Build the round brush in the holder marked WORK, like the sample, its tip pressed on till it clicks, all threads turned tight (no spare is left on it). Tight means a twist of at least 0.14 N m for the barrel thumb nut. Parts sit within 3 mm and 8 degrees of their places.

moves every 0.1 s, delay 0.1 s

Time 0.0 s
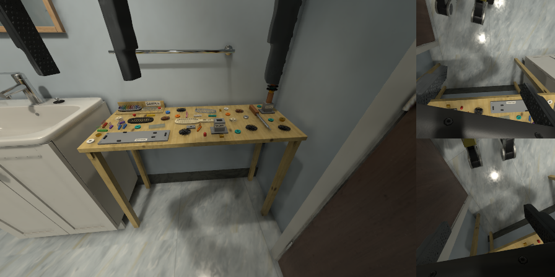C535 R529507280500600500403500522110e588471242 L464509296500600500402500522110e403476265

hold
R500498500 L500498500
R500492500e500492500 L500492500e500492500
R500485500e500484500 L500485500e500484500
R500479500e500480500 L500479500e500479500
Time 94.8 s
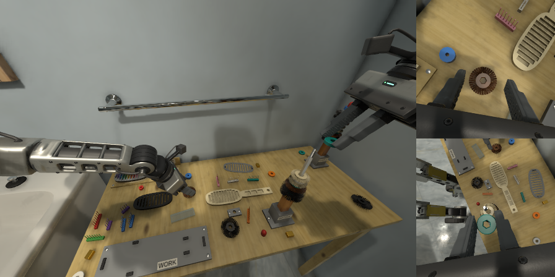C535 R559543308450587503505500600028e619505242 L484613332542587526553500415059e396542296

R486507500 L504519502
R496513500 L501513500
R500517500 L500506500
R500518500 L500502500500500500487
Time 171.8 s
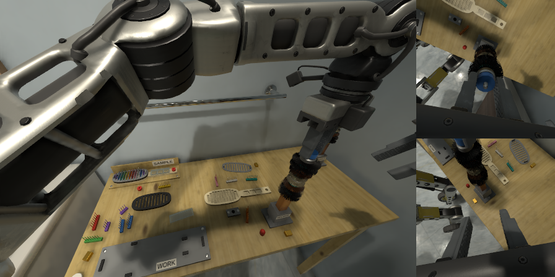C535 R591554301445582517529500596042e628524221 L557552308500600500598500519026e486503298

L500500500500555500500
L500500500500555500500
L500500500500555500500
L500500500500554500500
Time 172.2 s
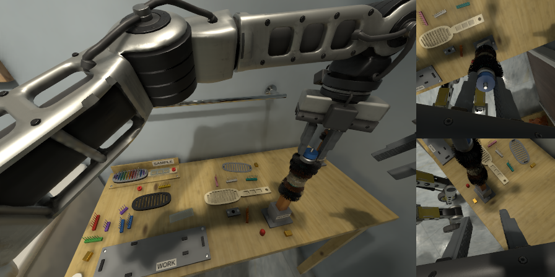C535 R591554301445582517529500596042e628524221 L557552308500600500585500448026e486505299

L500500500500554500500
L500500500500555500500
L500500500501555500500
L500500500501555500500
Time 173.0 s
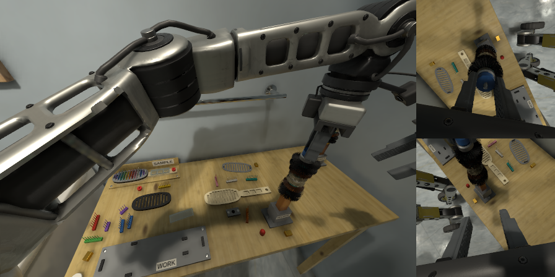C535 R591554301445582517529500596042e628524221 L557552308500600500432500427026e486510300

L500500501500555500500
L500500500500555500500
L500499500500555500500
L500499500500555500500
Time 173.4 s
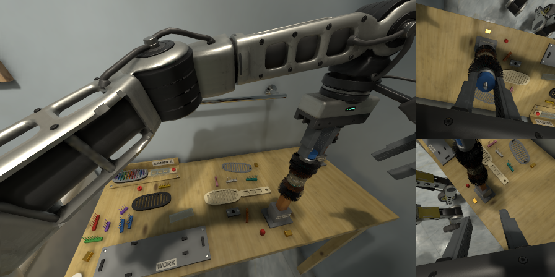C535 R591554301445582517529500596042e628524221 L557552308500600500400500491026e487512301

L500499500500555500500
L500500500500555500500
L500500500500551500500
L500500500500531500500
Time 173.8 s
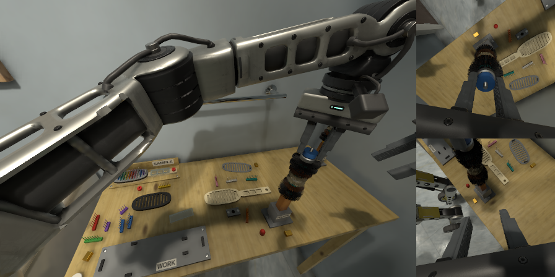C535 R591554301445582517529500596042e628524221 L557552309500600500434500575026e487513301

L500499500500511500500
hold
hold
L500499500500499500514
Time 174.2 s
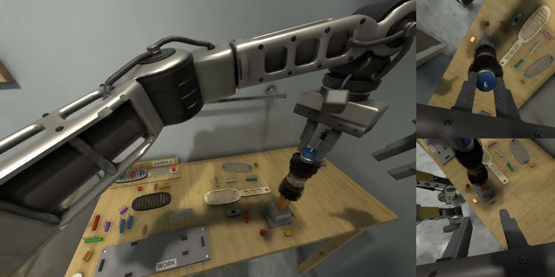C535 R591554301445582517529500596042e628524221 L557552309500600500449500586026e487514301

hold
hold
hold
L500500499500497500500
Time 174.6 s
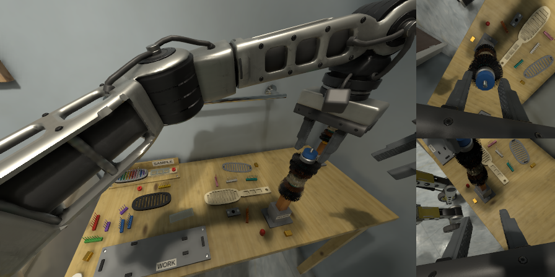C535 R591554301445582517529500596042e628524221 L557552309500600500448500585040e487513301

L500500499500477500500
L500500500500456500500
L500500501500447500500
L500500501500446500500
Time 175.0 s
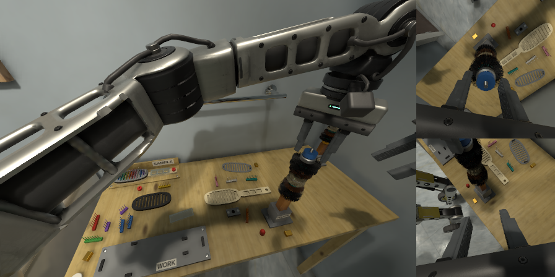C535 R591554301445582517529500596042e628524221 L557552308500600500416500555040e487513301

L500501500500445500500
L500500500500445500500
L500500500500446500500
L500500500500445500500
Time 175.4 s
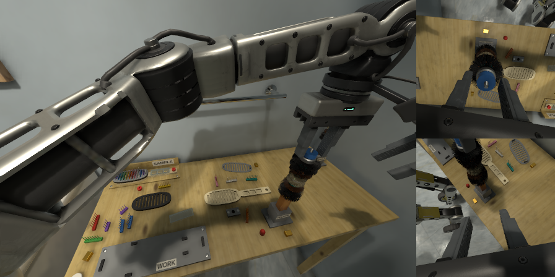C535 R591554301445582517529500596042e628524221 L557552309500600500403500475040e487511301

L500500500500445500500
L500500500500446500500
L500500500500446500500
L500500500501445500500e498492498
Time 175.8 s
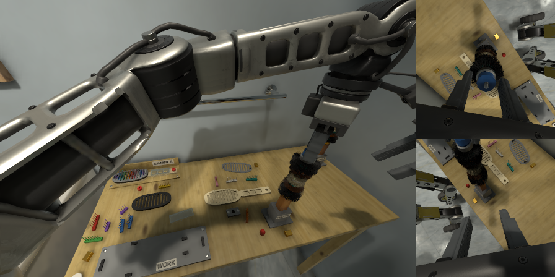C535 R591554301445582517529500596042e628524221 L557552309500600500454500411040e486510300

L500500500500445500500
L500500500500445500500
L500500500500445500500
L500499500500446500500
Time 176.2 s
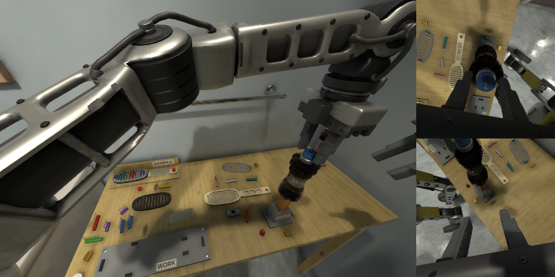C535 R591555301445582517529500596042e628524221 L557553309500600500535500406040e486507299

L499500500500446500500
L500500500500445500500
L500500500500445500500
L500500499500445500500
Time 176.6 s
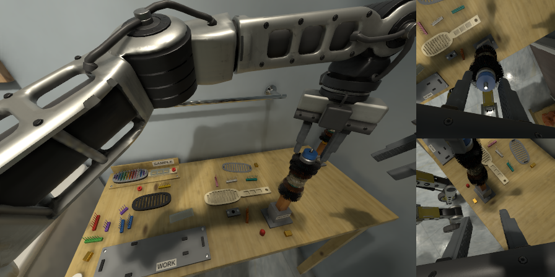C535 R591555301445582517529500596042e628524221 L557552309500600500593500463040e486505298

L500500500500445500500
L500500500500446500500
L500500500500446500500
L500500500500445500500
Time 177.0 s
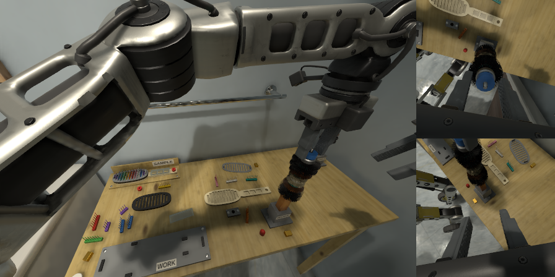C535 R591555301445582517529500596042e628524221 L557552308500600500590500544040e486502297

L500500500500445500500
L500500500500449500500e501491493
L500500500500469500500
L500500500500490500500
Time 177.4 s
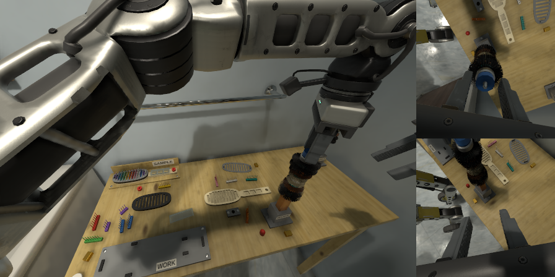C535 R591554301445582517529500596042e628524221 L557552309500600500534500594040e486499295

hold
L500500500500500500480
hold
hold
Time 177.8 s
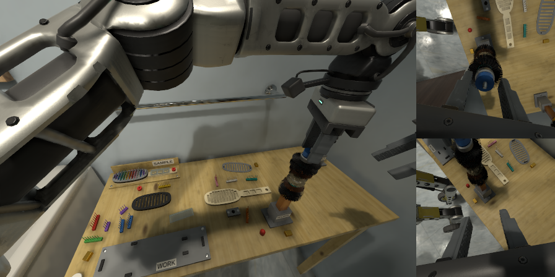C535 R591554301445582517529500596042e628524221 L557552309500600500530500595025e486499295

hold
L500500500500504500500
L500500500500523500492
L500500500500544500500
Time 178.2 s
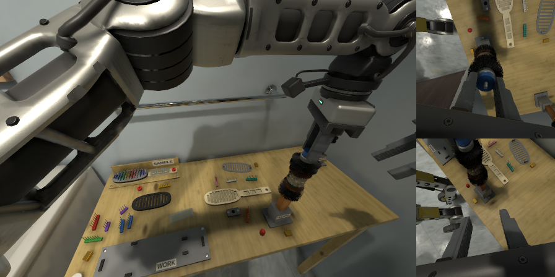C535 R591554301445582517529500596042e628524222 L557552309500600500537500593025e486499295

L500500500500553500500
L500500500500554500500
L500500500500555500500
L500500500500555500500
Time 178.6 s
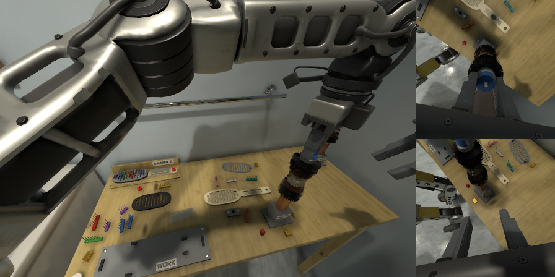C535 R591554301445582517529500596042e628524221 L557552308500600500588500548025e486502297

L500500500500554500500
L500500500500555500500
L500500500500555500500
L500500500500554500500
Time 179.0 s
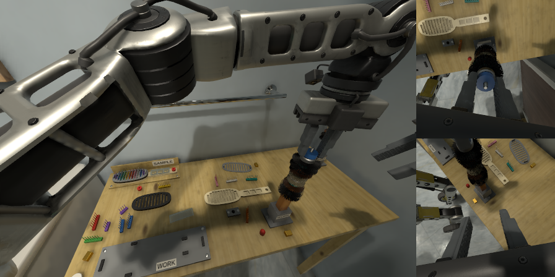C535 R591554301445582517529500596042e628524221 L557552308500600500590500457025e486505299

L500499500501555500500
L500499500501555500500
L500500500500554500500
L500500501501555500500
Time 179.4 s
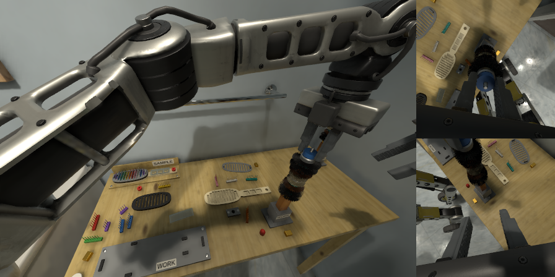C535 R591554301445582517529500596042e628524221 L557552308500600500529500404025e486508300

L500499500501555500500
L500499500500555500500
L500499501501555500500
L500499501501555500500
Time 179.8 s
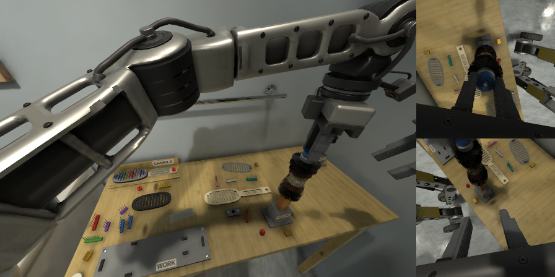C535 R591554301445582517529500596042e628524221 L557552308500600500449500414025e486510300

L500499500500555500500
L500500500500556500490
L500500500500556500490
L500500500500556500490
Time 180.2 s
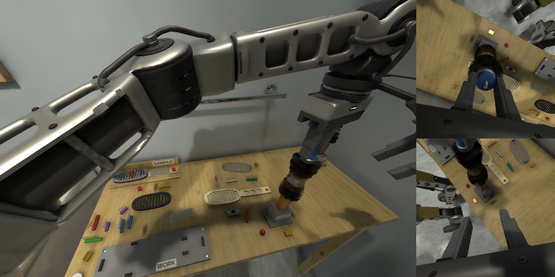C535 R591554301445582517529500596042e628524221 L557552309500600500402500480027e487512301

L500500500500556500500
L500500499500556500500
L500500499500556500500
L500500500500552500500
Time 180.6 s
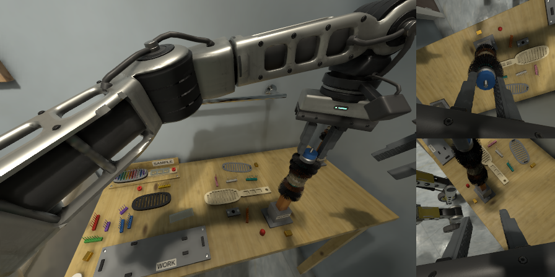C535 R591554301445582517529500596042e628524221 L557552308500600500419500559026e487513301

L500500500500533500500
L500500500500513500500
hold
hold
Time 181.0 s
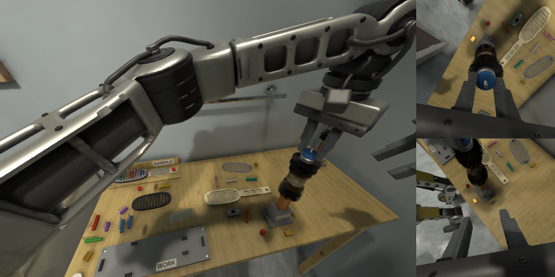C535 R591554301445582517529500596042e628524221 L557552308500600500448500586026e487513301

hold
hold
L500501500
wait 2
L500501500500510500500
L500501500500518500500
L500501500500513500500
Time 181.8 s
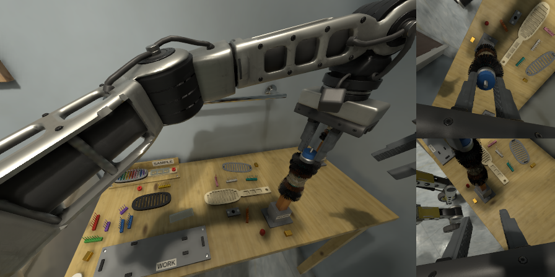C535 R591554301445582517529500596042e628524222 L557552308500600500456500590026e487513301

L500501500500506500500
hold
hold
L500501500500501500515
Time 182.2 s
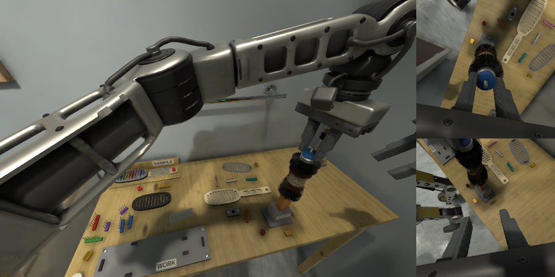C535 R591554301445582517529500596042e628524222 L557552308500600500463500593025e487514301

hold
hold
hold
L500498500
L500491500
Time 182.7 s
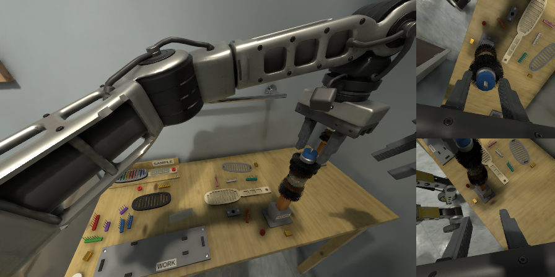C535 R591554301445582517529500596042e628524221 L557552308500600500464500593040e487514301

L500482500
L500478500e503483492
L500480500500497500500e502481491
L500488500500477500500e501487494
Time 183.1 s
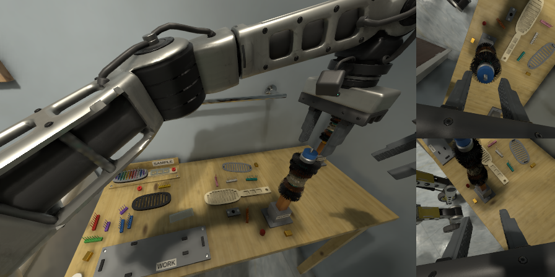C535 R591554301445582517529500596042e628524221 L557545309500600500463500593040e488507298

L500496500500456500500
L500500500500447500500
L500500500500446500500
L500500501500445500500
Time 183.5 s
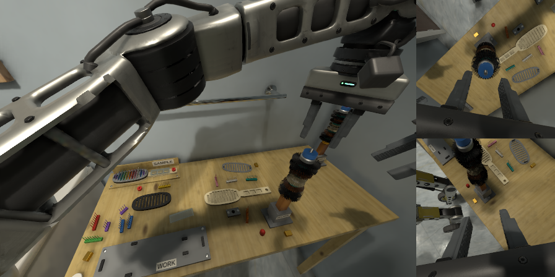C535 R591554301445582517529500596042e628524221 L557543308500600500415500552040e488505297

L500500500500445500500
L500500500500445500500
L500500500500446500500
L500500500500446500500
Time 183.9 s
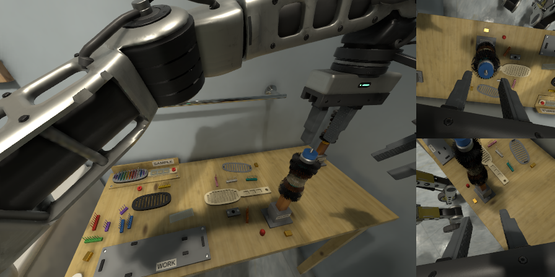C535 R591554301445582517529500596042e628524221 L557543309500600500404500471040e488504296

L499499500500449500500
L497494498499467499500
L494488494499487498500
L485490486497494496500
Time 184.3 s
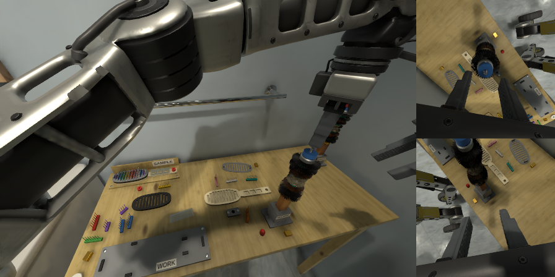C535 R591554301445582517529500596042e628524221 L556542308500600500436500423040e487502296

L476496479495492493497
L475503480495491492500e456496520
L479509483495492492500e462499515
L485518486495491492500e466508515
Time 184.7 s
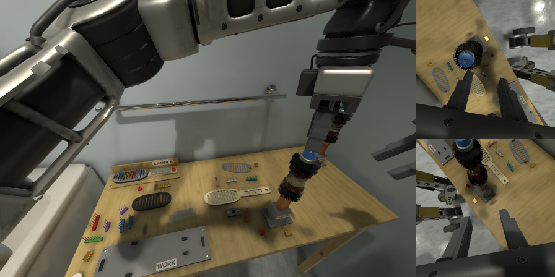C535 R591554301445582517529500596042e628524221 L548540301510599495446501416037e472500303

L488526490494490491500
L490534493494489490500
L493541495495488489500
L496547498495487488500
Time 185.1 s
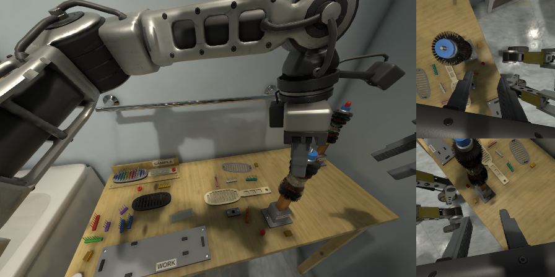C535 R591554301445582517529500596042e628524221 L542553296527596489462501408037e454508312

L498549500496487487500
L499550501497488487500
L499551501497488488500
L499551501498487488500
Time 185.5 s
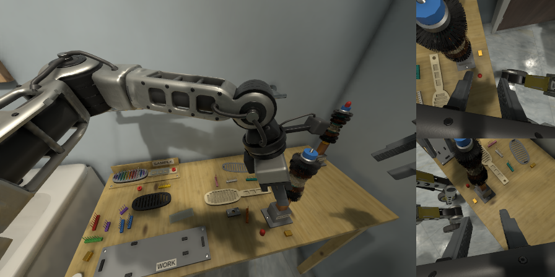C535 R591554301445582517529500596042e628524221 L541575296547588491481500402037e444522316

L500550501499487487500
L500550501500489488500
L499548501500490490500
L499538500500493493500e493540495
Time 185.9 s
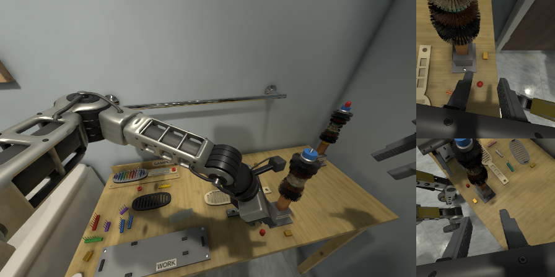C535 R591554301445582517529500596042e628524221 L540598296563578499499500400037e438541316

L500526501501497496500e496524496
L500513501501499498500
hold
hold
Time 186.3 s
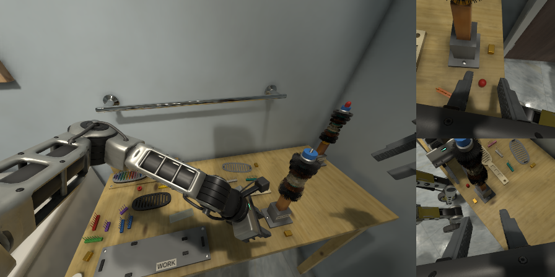C535 R591554301445582517529500596042e628524221 L540608296567574502504500400037e436548314

hold
hold
hold
L503506501500500500487
L506512501
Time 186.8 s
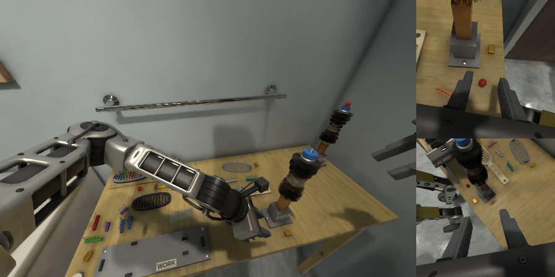C535 R591554301445582517529500596042e628524221 L541608296567574503504500400029e437548314

L507519500
L506522500
L504519500
L501513500
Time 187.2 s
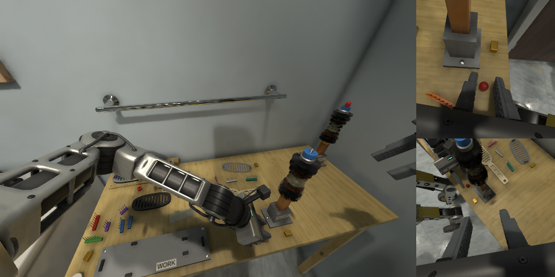C535 R591554301445582517529500596042e628524221 L543616296567574502504500400024e439553313

L500507500
hold
hold
L500500500500500500476
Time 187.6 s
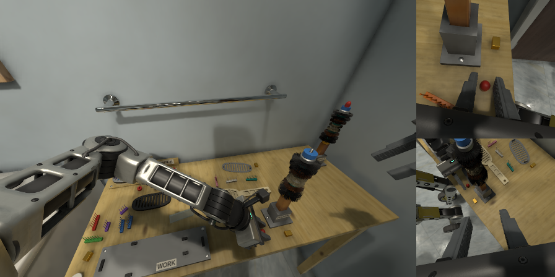C535 R591554301445582517529500596042e628524221 L543619296567574503504500400024e440556313

hold
hold
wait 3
L500498500
L500490500e501490503
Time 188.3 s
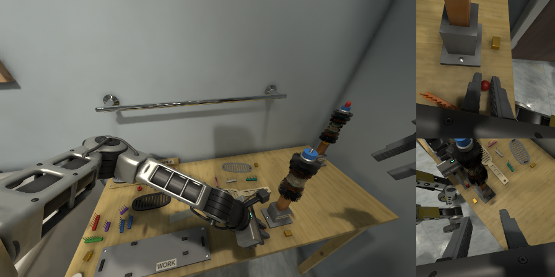C535 R591554301445582517529500596042e628524221 L543619296567574503504500400014e440556313

L500479500e501483505
L500465501e498473507
L499454503
L499449505
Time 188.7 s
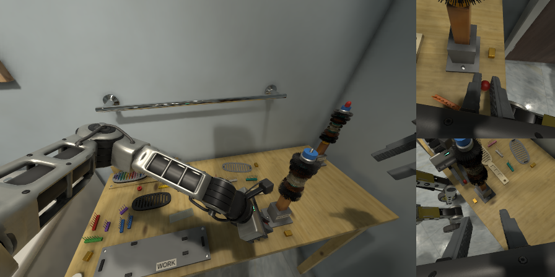C535 R591554301445582517529500596042e628524221 L543607296567574503504500400014e440549315

L499448505
Re500500500 L500448506e496460501
L499448507e497460498
Re500499499 L499448507
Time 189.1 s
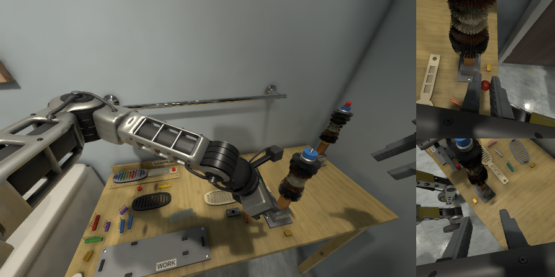C535 R591554301445582517529500596042e628524221 L543583299567574503504500400014e438532316

L499448508
L499449510
L499450511
L501452514
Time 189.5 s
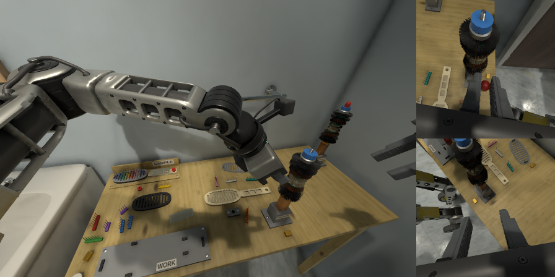C535 R591555301445582517529500596042e628524221 L542561303567574503504500400014e435518314

L503457514
L509469510
L513481505
L509492502
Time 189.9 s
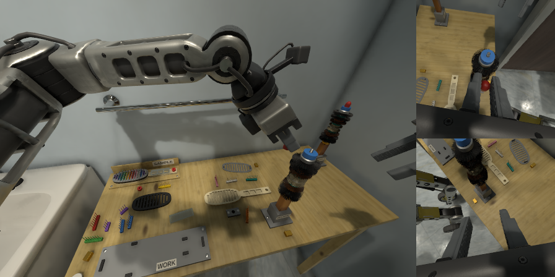C535 R591555301445582517529500596042e628524221 L545544308567574502503500400014e436512313

L503498501
hold
hold
L514500500
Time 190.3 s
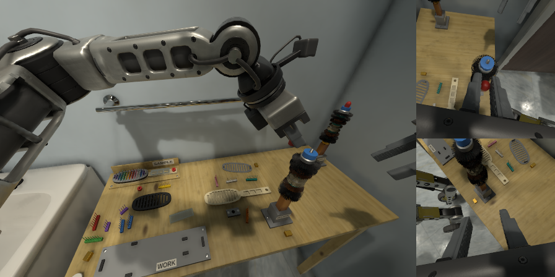C535 R591555301445582517529500596042e628524221 L546543308567574503504500400014e438511313

L527499501
L530500501
L524500501
L513502500
